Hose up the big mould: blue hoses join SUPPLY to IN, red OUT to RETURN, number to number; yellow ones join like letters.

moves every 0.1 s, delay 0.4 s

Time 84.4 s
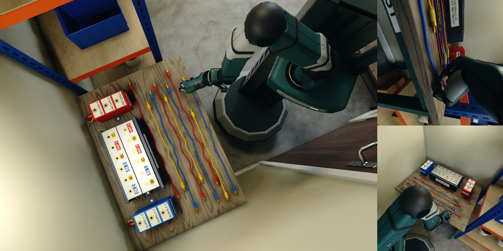C584 R491760332456578544419487442002t517534607i519558608m506544565e543633328

R491469475482506502500t499511493i502489494m500501499
R491472475482506502500t501514492i502486492
R492474475482506502500t503516491i500484489m500500501
R492475475481506502500
R492478474481506501500t503513493i503486491
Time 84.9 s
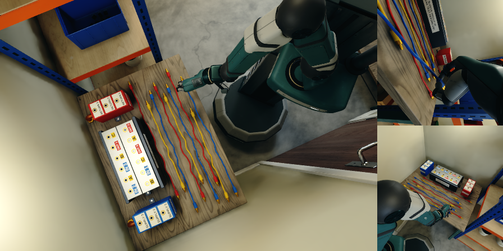C584 R489742325456584533416476451001t517535606i521557608m506545561e558620326

R492482475481506501500t502512493i502487492
R492486475481505501500i502488492
R492490475481505501500i501487492
R492494475481505500500t503514492i500485490
R492497475481505500500t503511494i500487492
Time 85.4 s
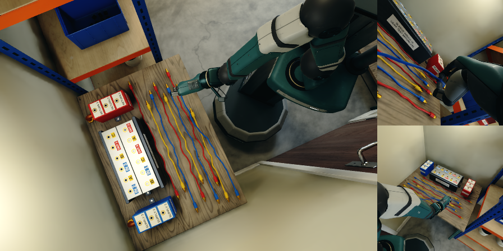C584 R485730311457590509413461471001t517535605i519557608m506545562e569614323

R492499475481505500500t504514493i500485490
R493500476481504499500t504511495i500488492
R493501476481504499500t504510495i499489493
R492501476481504499500
R493502476481504498500
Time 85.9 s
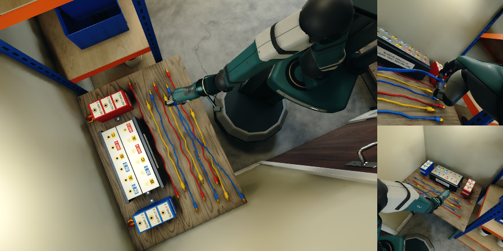C584 R481726297456588482411454495001t516535605i522557608m506545562e568614320

R493501476481504498500
R493499476481504498500
R492499475481503498500
R492498475481503497500
R493497476481503497500
